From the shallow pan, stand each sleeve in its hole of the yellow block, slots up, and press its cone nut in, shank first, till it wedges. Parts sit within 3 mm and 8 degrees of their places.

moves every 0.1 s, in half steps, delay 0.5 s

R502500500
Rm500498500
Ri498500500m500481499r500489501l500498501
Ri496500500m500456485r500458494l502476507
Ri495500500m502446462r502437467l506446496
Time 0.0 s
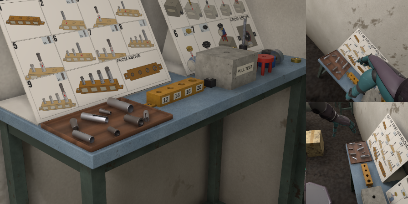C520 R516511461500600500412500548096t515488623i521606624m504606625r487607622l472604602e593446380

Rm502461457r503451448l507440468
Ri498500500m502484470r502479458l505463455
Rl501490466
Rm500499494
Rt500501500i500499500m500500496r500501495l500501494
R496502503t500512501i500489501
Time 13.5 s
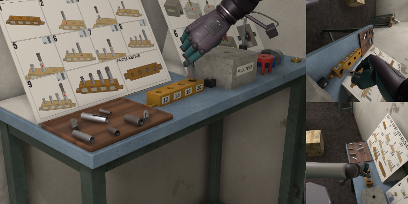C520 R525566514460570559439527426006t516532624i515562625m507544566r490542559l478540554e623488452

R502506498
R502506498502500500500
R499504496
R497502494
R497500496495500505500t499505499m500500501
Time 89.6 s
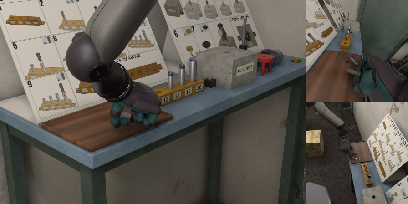C520 R491584456483591537586495550006t517530606i518560608m506543568r490540560l479539554e528470409

R543454580449438461500
R543456578451436457500
R542460576454434455500
R540464575456434450500e510522551
R540466575461434447500t501501500l500501500
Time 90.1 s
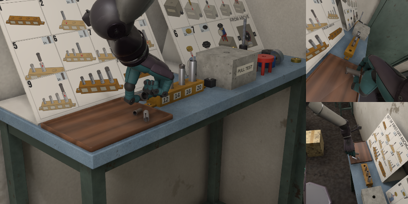C520 R498575468490599509570501572007t517530606i518560608m506544567r490541560l479540554e545461419

R540468573465434445500r499501499
R542470574469436442500t501502499i501496498m500500499l500501499
R542470574474436439500t500503498i501495498m500500498r500501498
R545470578478436437500m500500497r500501498l500501498
R545470582484436436500t500504498i501494497m500501498r500501498
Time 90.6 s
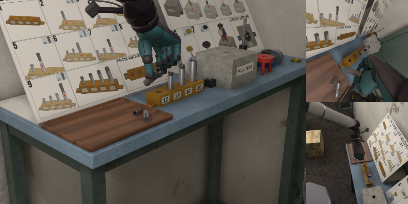C520 R506567482522596480536511593007t517530606i518560608m506544567r490541560l479540554e550464429

R548472586488438435500r500501498
R551476589492440438500m500500499l500500499
R551482589497448446500t499503498m500500499
R548488586499456456500
R539500569501470469500
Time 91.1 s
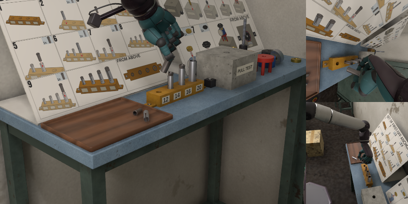C520 R515561495560577481504521598006t519531606i518560608m506544565r490542558l478541553e548469435

R528510550
R519512527
R510508513502496498500t500500499i501495498
Rt499499500i500497499m500500501r500500501l501500501
R502500500m500499502r500499502l501499502
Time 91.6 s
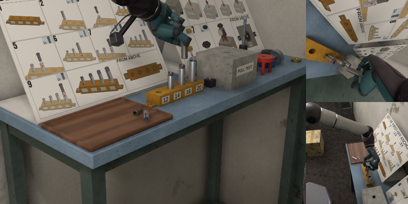C520 R525556515589545508477530593006t518532606i518561608m506545563r490543556l478542551e546474440

Rt499500499m500499503
Ri501497498r500499502
hold
hold
hold
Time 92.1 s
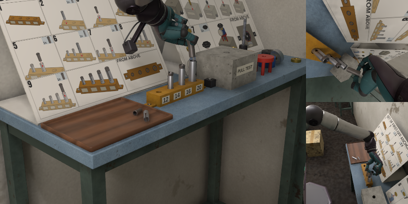C520 R528557520591540513473531591007t518531606i518561608m506545563r490543556l478542551e546476441

R499498496
hold
hold
R506504499495502507500
R512508500490502512500
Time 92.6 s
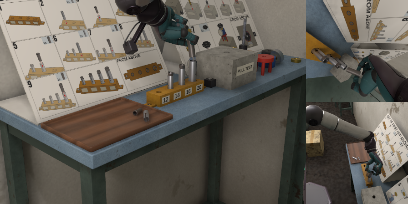C520 R528557520591540513473531591007t518530606i518560608m506544566r490542559l479541553e546475441

R512512502490502512500
R510510500
R506510499
R502508498
R500506502
R501502504502500502500
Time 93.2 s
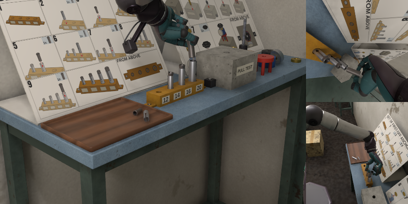C520 R529558520589544511473532591007t518530606i518560608m506544566r490542559l479541553e548475442

R501500504507500503500
R500500502515500506500
R501500496526500508500e486490478
R502500489534500509500
R505500483538500510500
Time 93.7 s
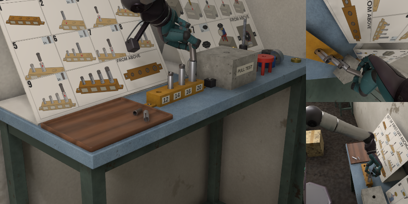C520 R529560520588546510472534590007t518530606i518560608m506544566r490542559l479541553e548475443

R507502481538500512500
R508508485530500509500
R504516489521500507500
R503520495
R501524496t501501500i500498500m500500501l500500501
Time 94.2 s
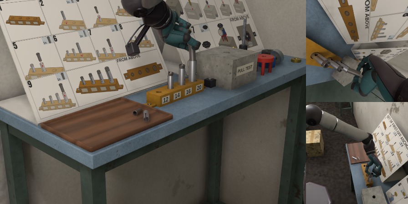C520 R529561520586548516471520594007t518530606i518560608m506544566r490542559l479541553e546473439

R502526498
R502524498
R502518500
hold
hold
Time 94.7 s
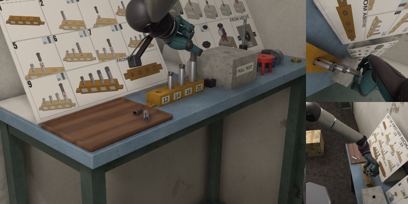C520 R530563518584549524471503596007t518530606i518560608m506544566r490542559l479541553e544473437

R502500498
hold
hold
Ri500499499
Rt500499500i500499500
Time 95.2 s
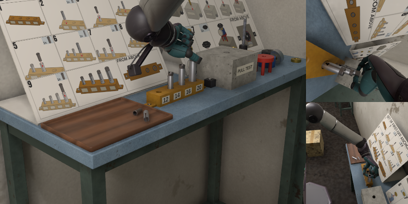C520 R530567518584549524471503596007t519530606i518561609m506544567r490542559l478541554e542475438

Rt500498500i500502500
Rt500495500i500504500
Rt499493500i499509499m500500502r500500502l500500501
Rt499497500i499507499m500499505r500499504l500500502
Rm500500505r500499505
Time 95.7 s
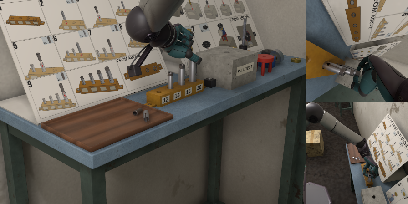C520 R530567518584549524471503596007t519530606i518561608m506544567r490542559l478541554e542475438

Rt499501500m500500504r500498503l500500502
Ri500499500m500500503r500500502
Ri500499500r500500502l500500502
R502492500
R502478500l501498502
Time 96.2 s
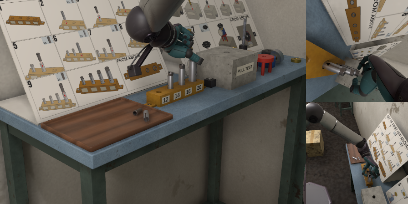C520 R530567518584549524471503596017t518524606i517569608m506543570r490541562l478541555e542475438

R503470493l501498502
R503470481l500499501
R503480469
R504490463
R505498467
R504506477l501500500
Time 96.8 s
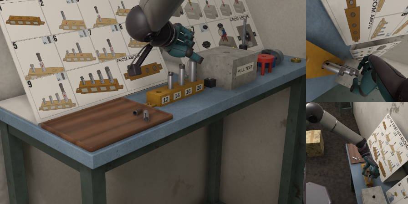C520 R530566518584549524471503596016t517524606i517569608m506543574r490540566l479539559e543474437

R502514488
R501518494
R502518498
hold
hold
